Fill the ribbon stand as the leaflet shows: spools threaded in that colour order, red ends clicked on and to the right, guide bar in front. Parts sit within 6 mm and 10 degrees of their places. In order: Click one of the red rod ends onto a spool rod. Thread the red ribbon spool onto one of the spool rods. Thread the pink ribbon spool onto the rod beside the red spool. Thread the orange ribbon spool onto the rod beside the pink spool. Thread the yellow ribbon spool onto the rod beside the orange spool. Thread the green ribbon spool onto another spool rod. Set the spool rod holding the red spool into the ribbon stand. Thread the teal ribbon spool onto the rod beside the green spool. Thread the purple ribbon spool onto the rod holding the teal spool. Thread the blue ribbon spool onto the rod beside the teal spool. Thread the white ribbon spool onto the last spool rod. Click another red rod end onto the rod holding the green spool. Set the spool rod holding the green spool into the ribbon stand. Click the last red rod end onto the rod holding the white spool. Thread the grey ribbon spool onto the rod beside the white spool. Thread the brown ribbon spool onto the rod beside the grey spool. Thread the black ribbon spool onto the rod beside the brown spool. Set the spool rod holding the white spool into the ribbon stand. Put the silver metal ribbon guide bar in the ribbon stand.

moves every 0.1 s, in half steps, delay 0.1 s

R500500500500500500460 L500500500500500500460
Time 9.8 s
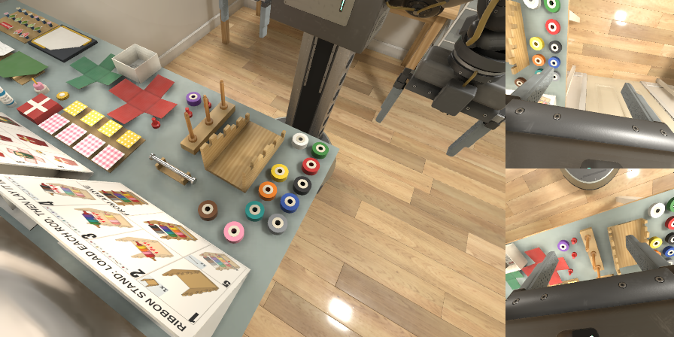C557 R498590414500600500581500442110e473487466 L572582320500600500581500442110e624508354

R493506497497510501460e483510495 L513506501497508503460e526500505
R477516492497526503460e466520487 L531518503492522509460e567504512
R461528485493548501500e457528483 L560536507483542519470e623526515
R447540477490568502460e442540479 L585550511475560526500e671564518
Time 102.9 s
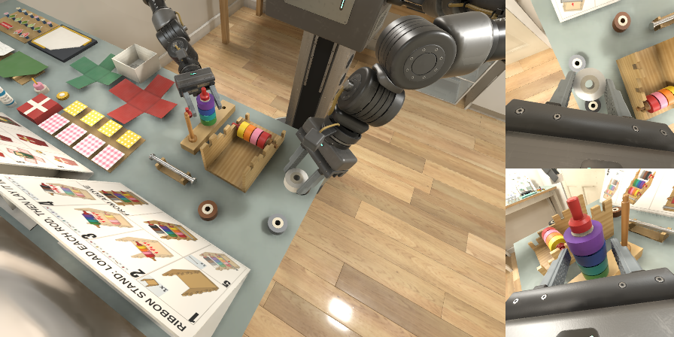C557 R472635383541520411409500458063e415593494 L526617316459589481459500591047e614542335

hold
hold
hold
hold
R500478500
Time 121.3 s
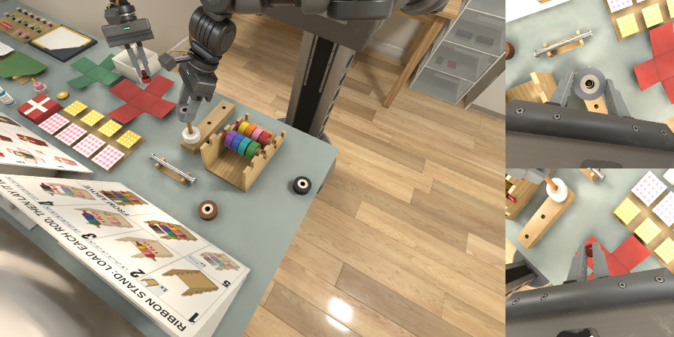C557 R429617399519589459409500458010e416541489 L460623368459589481458500591047e545545363

L500562500e495536496
L500560500e495534498
L502552501e494528499
L500534500e499522497
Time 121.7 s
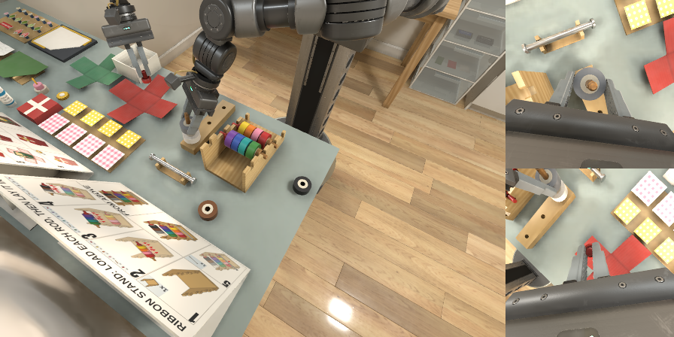C557 R429617399519589459409500458010e416542489 L460634368459589481458500591047e544551363

L500518500
hold
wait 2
L502498501500500500518
hold
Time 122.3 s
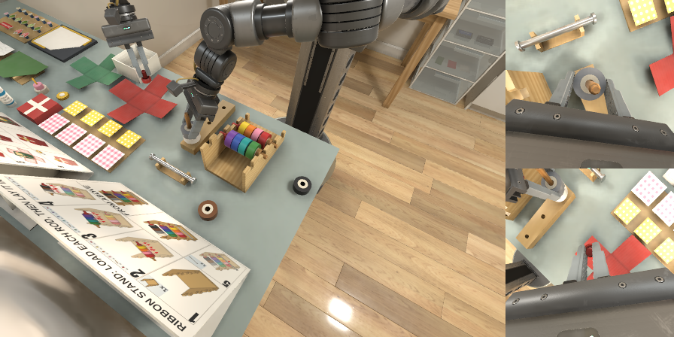C557 R429617399519589459409500458010e416542489 L460638368459589481458500591047e543554363

hold
L500500500
hold
hold
L500486500
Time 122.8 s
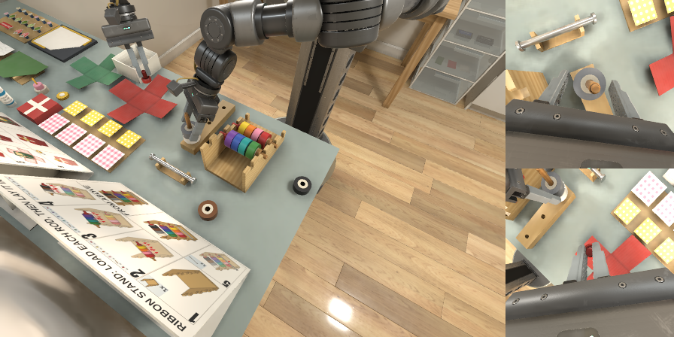C557 R429617399519589459409500458010e416542489 L460638368459589481458500591065e543554363

L500462500
L502432495
L506404487
L510400467
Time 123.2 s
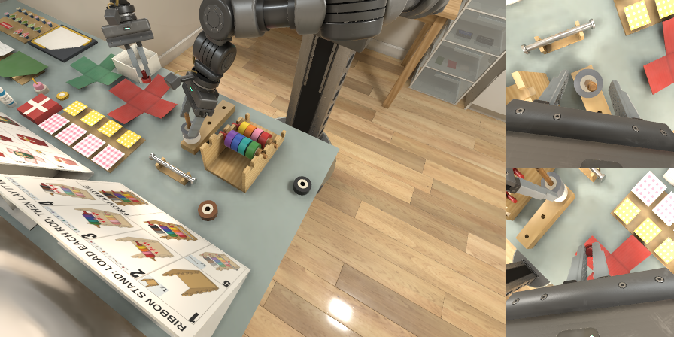C557 R429617399519589459409500458010e416542489 L460628367459589481458500591065e545546363

L519422441
L528466412
L531510389
L534548384
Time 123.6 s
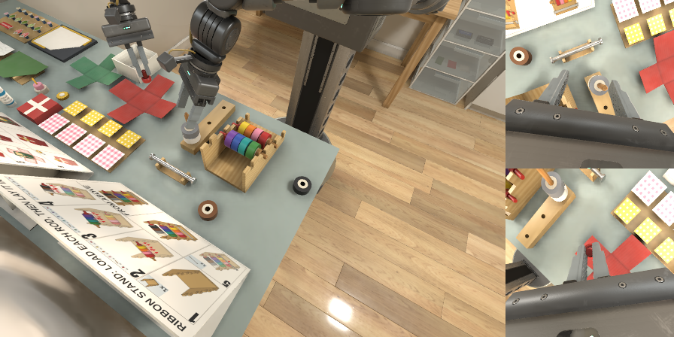C557 R429617399519589459409500458010e416542489 L464616354459589481458500591065e553541357

L533566386
L533572390
L530572397499500502500
L528566407
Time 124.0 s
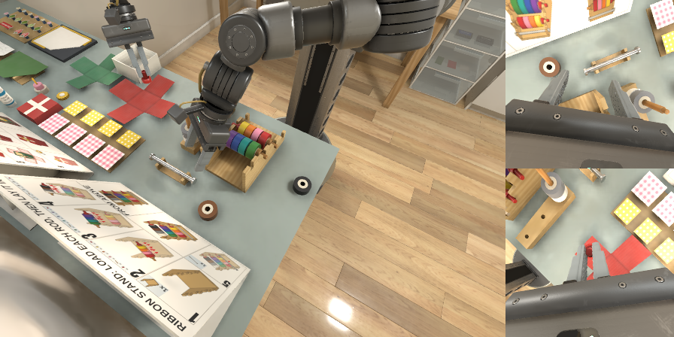C557 R429617399519589459409500458010e416542489 L470627333459589481458500591065e558549350

L524558421
L517544437
L512528457
L509516475
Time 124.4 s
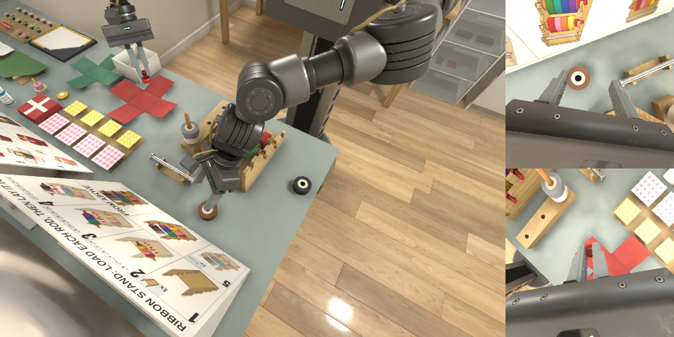C557 R430617398519589459409500458010e416542489 L475639317459589481458500591065e561559347

L503506488
L501502498
hold
hold
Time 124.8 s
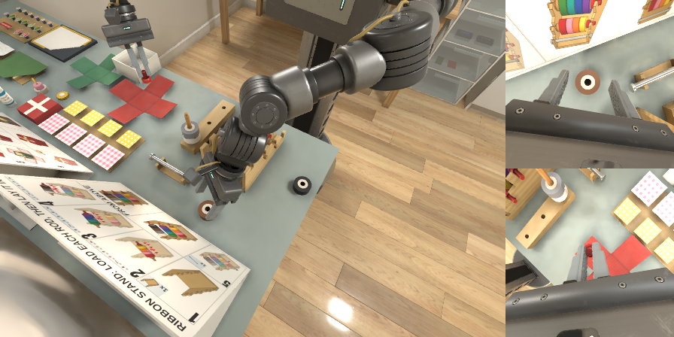C557 R430617399519589459409500458010e416542489 L476641313458589481458500591065e561561347

L500514500
L500530500
L499544502
L498544499
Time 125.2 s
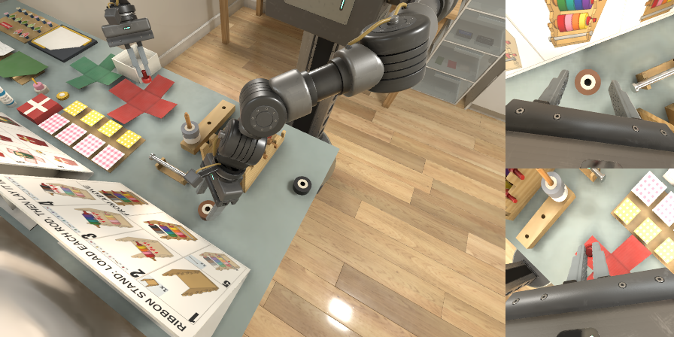C557 R430617399519589459409500458010e416542489 L476644313459589481458500591065e561563347

L500540500
L500526500
L502514501
hold
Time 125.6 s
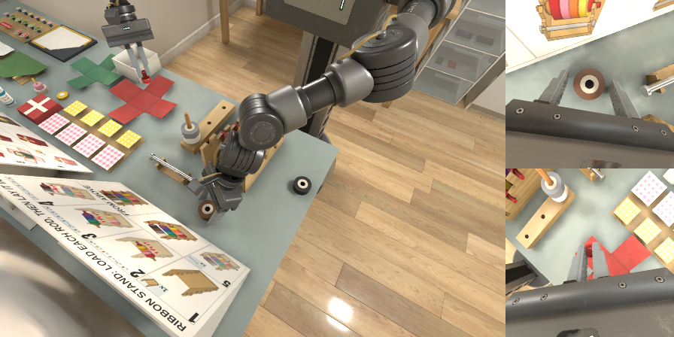C557 R429617399519589459409500458010e416542489 L476652313459589481458500591065e559568347

hold
L500498500500500500472
hold
hold
L500500500
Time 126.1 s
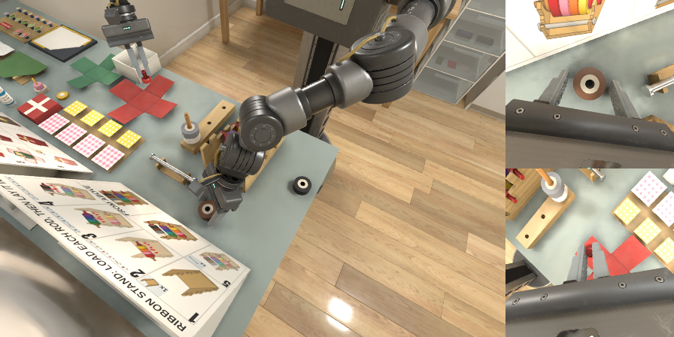C557 R429617399519589459409500458010e416542489 L476652313459589481458500591054e559568347

hold
hold
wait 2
L499478502
L500454504e506460496
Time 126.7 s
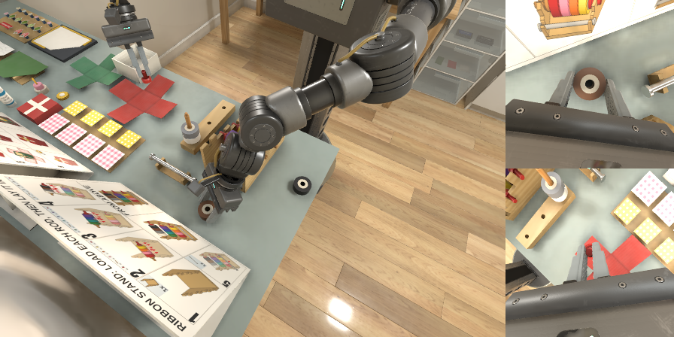C557 R429617399519589459409500458010e416542489 L476652314459589481458500591048e560568347

L495424517
L491410540
L483408564
L476414584
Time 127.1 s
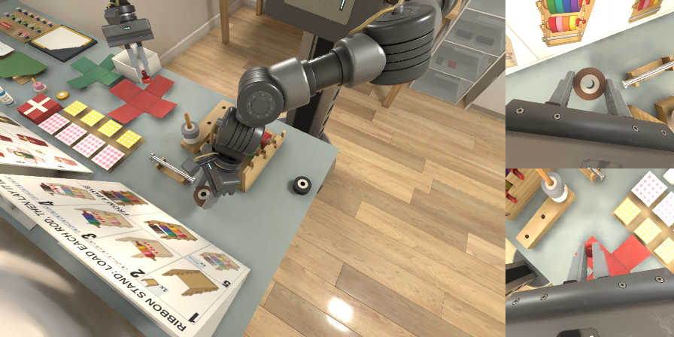C557 R430617399519589459409500458010e416542489 L474635320458589481458500591048e561555347

L472426599
L469436604
L469444611
L469450611
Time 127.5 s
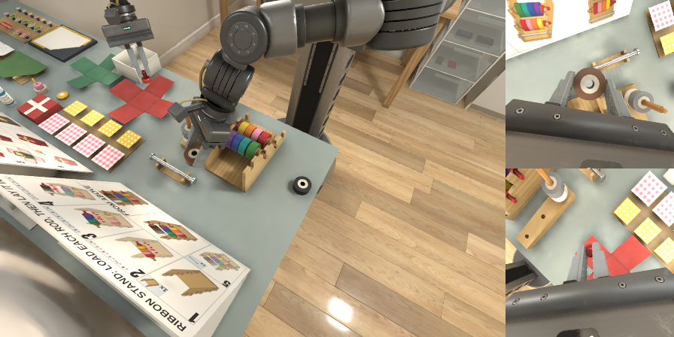C557 R429617399519589459409500458010e416542489 L468621341458589481458500591048e557545353

L470458607
L472464599
L476476585
L480488570
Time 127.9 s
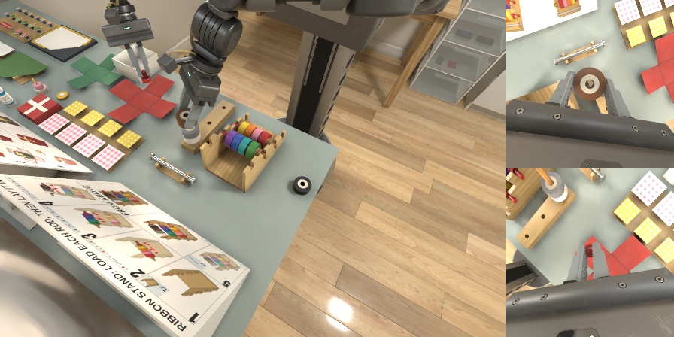C557 R429617399519589459409500458010e416542489 L462614361459589481458500591048e549539361

L487504545
L495514522
L499514508
hold
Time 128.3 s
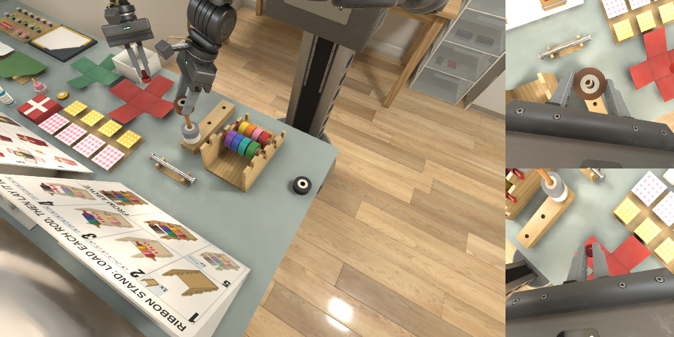C557 R429617399519589459409500458010e416542489 L460615368459589481458500591048e546540364

hold
hold
L500512500
L501524498
L501532498
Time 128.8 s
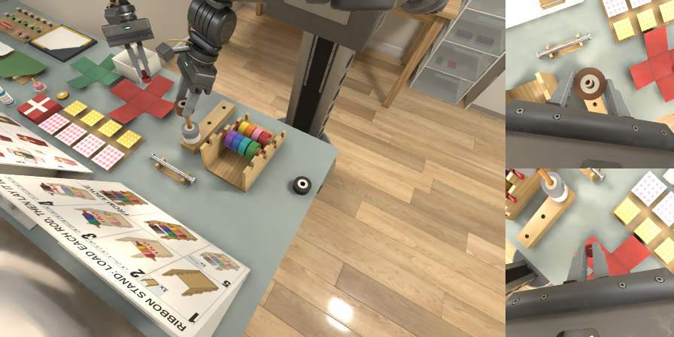C557 R429617399519589459409500458010e416542489 L460618368459589481458500591048e546542364

L500534500e497516497
L499546502e495522498
L502554501
L502552501
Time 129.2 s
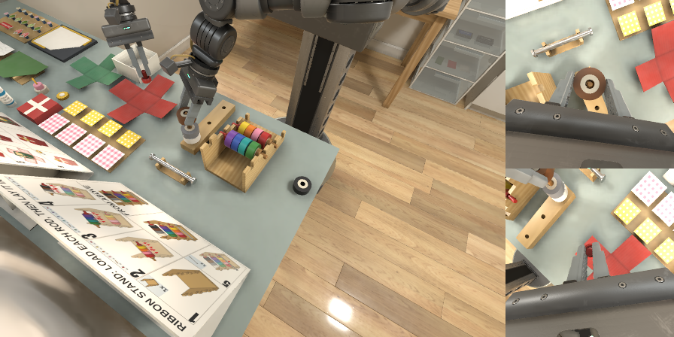C557 R430617399519589459409500458010e416541489 L460625368459589481458500591048e545545363

L500540500
L500522500
hold
hold
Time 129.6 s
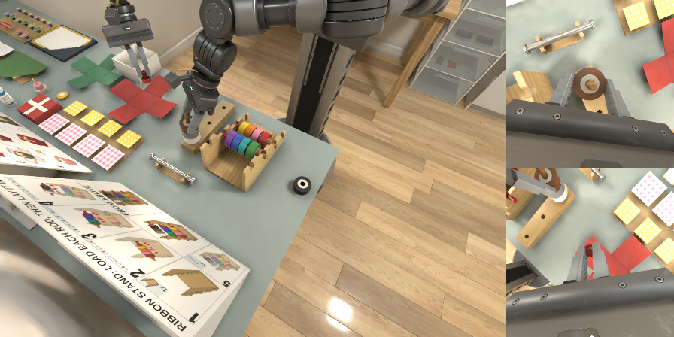C557 R429617399519589459409500458010e416541489 L460632368459589481458500591048e544550363

L500500500500500500518
hold
hold
hold
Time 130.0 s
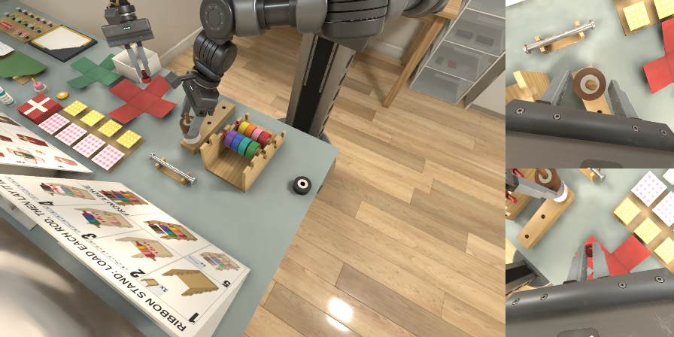C557 R429617399519589459409500458010e416541489 L460632368459589481458500591066e544550363

L502488501
L502468501
L513446495
L532432486
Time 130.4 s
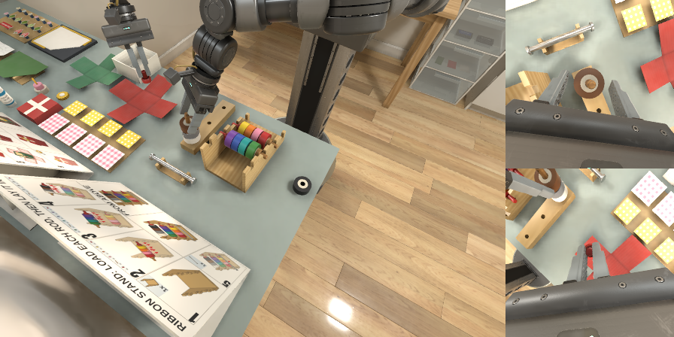C557 R429617399519589459409500458010e416541489 L461627368458589481458500591066e545546362

L560438472
L588460460
L608486449
L616506446
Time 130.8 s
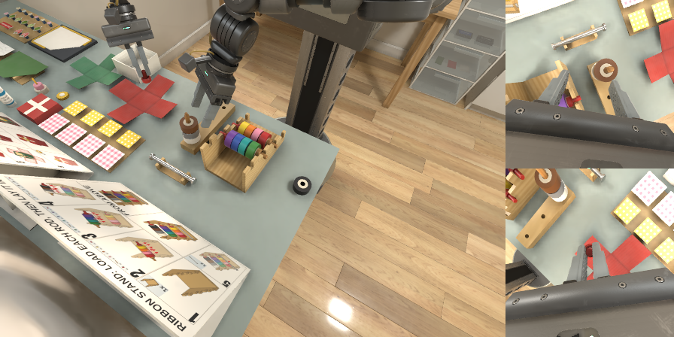C557 R429617399519589459409500458010e416541489 L477618360458589481458500591066e560539352

L615520448e604502438
L614530450e605508446
L611532451
L611536451
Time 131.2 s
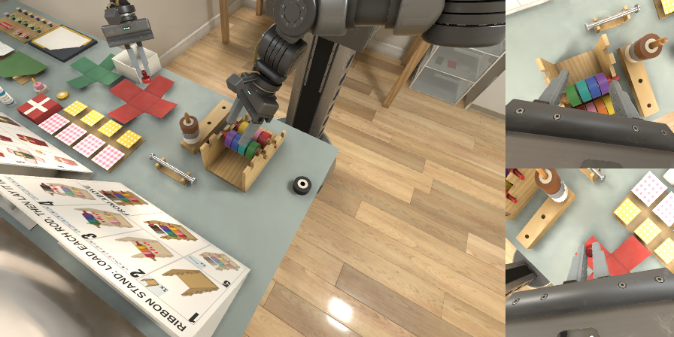C557 R429617399519589459409500458010e416541489 L497622351458589481458500591066e576540343

L611538451
L609540450
L604540452
L600542457e604532487
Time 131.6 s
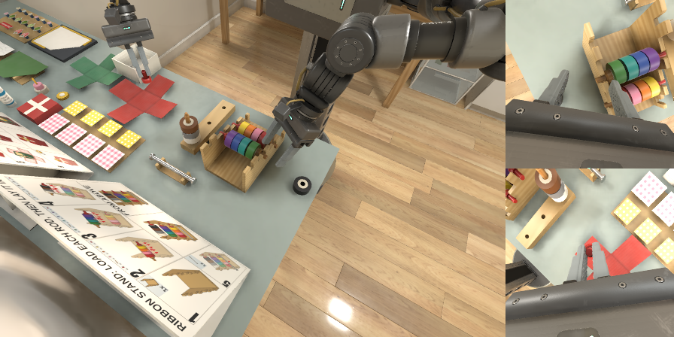C557 R430617399519589459409500458010e416542489 L522630340458589481458500591066e605548333

L587540462e595528494
L570538470
L549536478
L530532487
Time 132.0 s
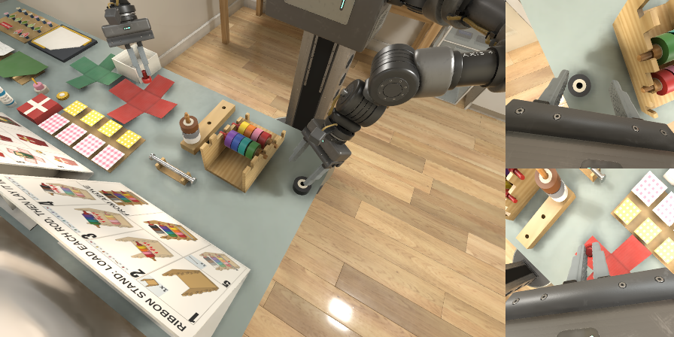C557 R430617399519589459409500458010e416542489 L537638333458589481458500591066e621554333

L514524493
hold
hold
hold
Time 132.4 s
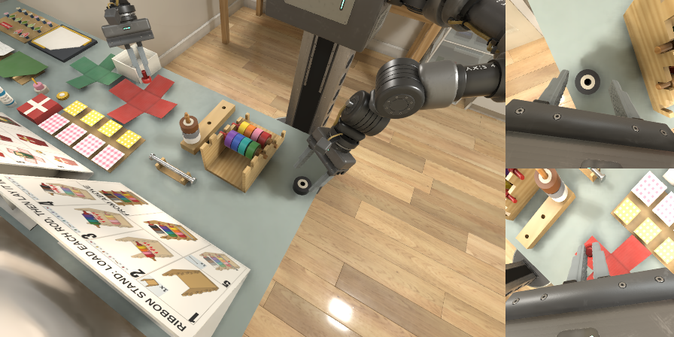C557 R429617399519589459409500458010e416542489 L539641332458589481458500591066e623557333

L499514502
L499532502
L500544500
L499544497
L500538500
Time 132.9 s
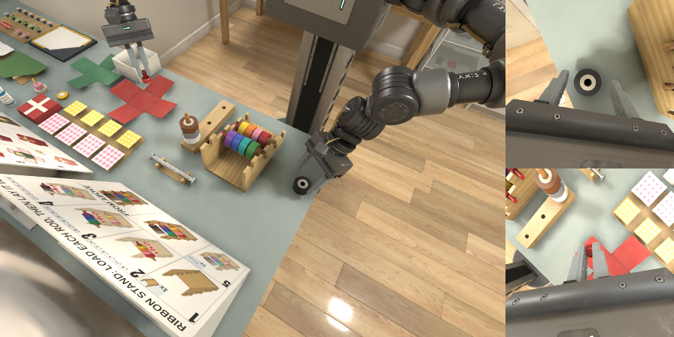C557 R429617399519589459409500458010e416542489 L538648333459589481458500591066e622562332

L500528500
hold
L499504502
hold
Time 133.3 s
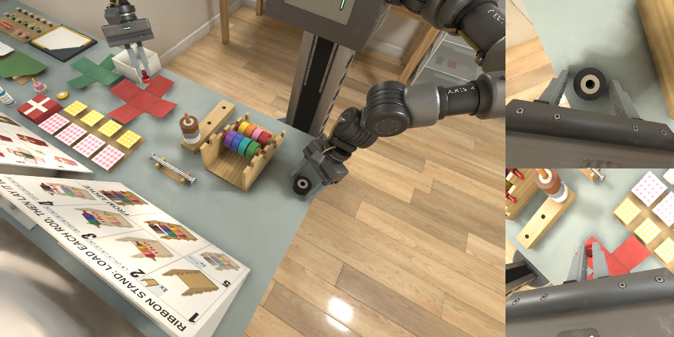C557 R430617399519589459409500458010e416542489 L538653332459589481458500591066e622564332

L500500500500500500472
hold
hold
hold
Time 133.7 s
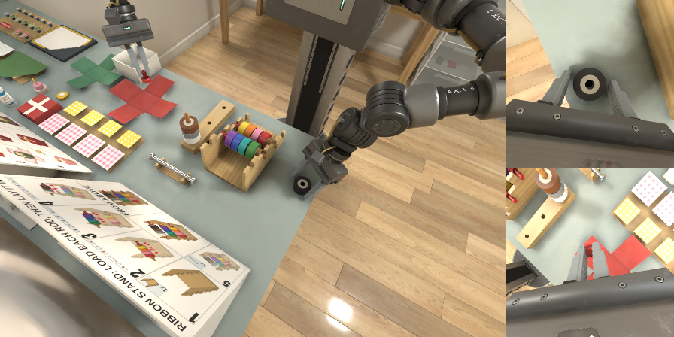C557 R430617399519589459409500458010e416542489 L538653332459589481458500591048e622564332

hold
hold
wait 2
L501476503
L499450502e499462502
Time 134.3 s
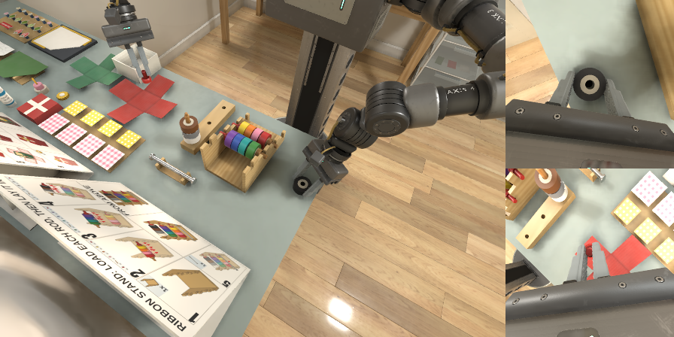C557 R430617399519589459409500458010e416542489 L538653332459589481458500591047e622564332

L489420506e494438504
L475404511
L453398523
L429408532
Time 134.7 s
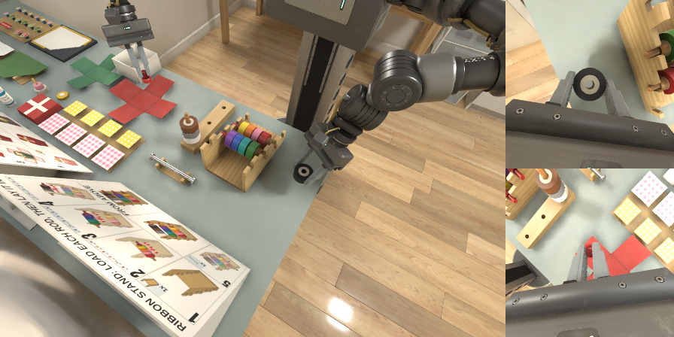C557 R430617399519589459409500458010e416542489 L534633335458589481458500591047e618551333

L408426540
L397444546e389448519
L391460550e379458526
L388472551e382472531
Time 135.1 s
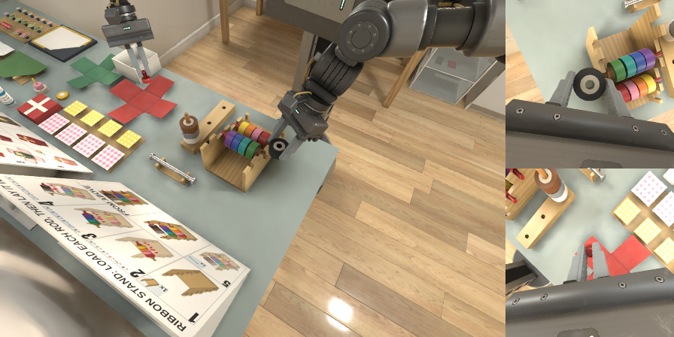C557 R429617399519589459409500458010e416542489 L516622342459589481458500591047e603542335

L383480553e378482538
L383486553
L383488553
L387490553
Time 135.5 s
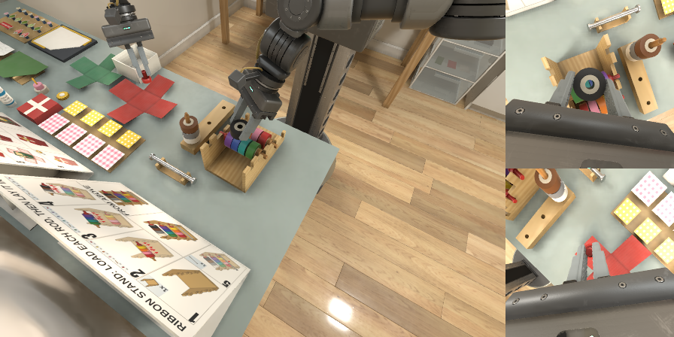C557 R429617399519589459409500458010e416542489 L493618353459589481458500591047e578538343

L390492552
L397492546
L410492541
L426492533
